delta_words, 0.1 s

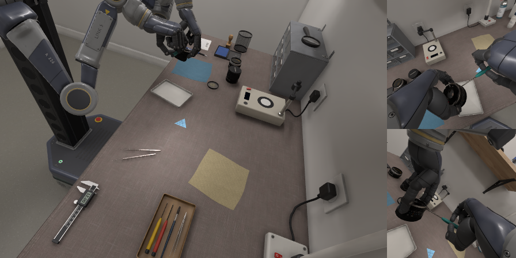R 7 375 643, 42 89 -16, 90 -42 3, 0, tips 17 36 107, 19 54 107, 7 46 63, -10 43 56, -22 42 51. L 20 409 743, -33 91 -26, -92 -24 30, 55, tips 15 -14 125, 24 -83 125, 6 -84 125, -10 -43 55, -22 -42 51. Camera 596, 12 75 65, 99 -16 0

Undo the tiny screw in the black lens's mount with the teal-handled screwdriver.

R right 0 open 1t500506497i501493496m500500500r500500500l500500500 L up 1 close 15t504458487i498521496m500521494r500500500l500500500
